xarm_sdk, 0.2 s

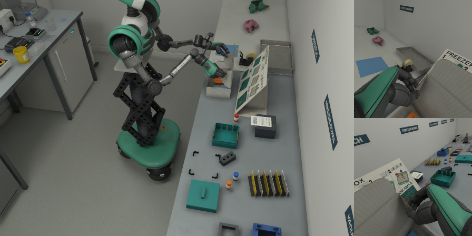R 567 -55 189, 71 32 -62, 41 -91 0, 1, tips 18 38 124, 24 56 125, 6 52 123, -10 43 56, -22 41 51. L 568 150 187, 70 -33 -63, -42 -91 0, 2, tips 18 -39 124, 24 -57 126, 6 -53 123, -10 -43 56, -22 -42 51. Base. Camera 638 -1603 1329, -17 69 -70, 98 20 -4
right.set_servo_cartesian([567.3, -55.0, 188.6, 180.0, -51.6, 24.4])
right.set_gripper_position(10)
right.move_thumb(18.4, 37.8, 123.7)
right.move_index(23.8, 56.1, 125.5)
right.move_middle(5.9, 51.8, 123.5)
right.move_ring(-10.1, 43.3, 55.8)
right.move_little(-21.8, 41.5, 51.2)
left.set_servo_cartesian([567.6, 149.8, 187.3, 179.8, -50.9, -24.8])
left.set_gripper_position(15)
left.move_thumb(18.4, -38.5, 123.8)
left.move_index(24.3, -57.4, 126.1)
left.move_middle(6.2, -53.1, 123.0)
left.move_ring(-9.9, -42.7, 56.1)
left.move_little(-21.6, -41.6, 51.3)
base.move(0.0, 0.0, 0.0)

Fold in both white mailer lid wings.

right.set_servo_cartesian([544.6, -51.0, 169.3, 180.2, -52.5, 25.2])
right.set_gripper_position(0)
right.move_thumb(16.1, 44.2, 121.6)
right.move_index(21.7, 46.5, 122.0)
right.move_middle(6.0, 51.7, 123.2)
right.move_ring(-10.3, 43.6, 55.5)
right.move_little(-21.1, 40.6, 52.0)
left.set_servo_cartesian([545.5, 144.7, 167.5, 179.7, -52.7, -25.7])
left.set_gripper_position(0)
left.move_thumb(15.5, -43.8, 121.8)
left.move_index(21.9, -45.6, 121.8)
left.move_middle(6.0, -53.4, 123.4)
left.move_ring(-10.0, -43.0, 55.9)
left.move_little(-21.2, -41.7, 51.3)
base.move(0.1, -0.1, 0.0)
